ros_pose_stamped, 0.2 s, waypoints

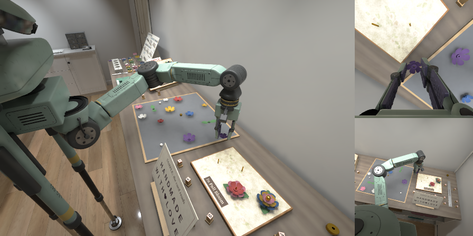R 754 -160 950, 0 0 -100, -66 75 0, 33. Base. Camera 397 -567 1406, 29 76 -58, 92 -38 -4
pose: {position: {x: 0.7539, y: -0.1604, z: 0.9501}, orientation: {x: 0.352, y: -0.936, z: 0.001, w: 0.000}}
gripper: {position: 0.0327}
base: {forward: 0.0000, left: 0.0000, turn_left: 0.000}

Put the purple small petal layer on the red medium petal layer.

pose: {position: {x: 0.7323, y: -0.2132, z: 0.9500}, orientation: {x: 0.397, y: -0.918, z: 0.000, w: 0.000}}
gripper: {position: 0.0326}
base: {forward: -0.0001, left: 0.0001, turn_left: 0.000}
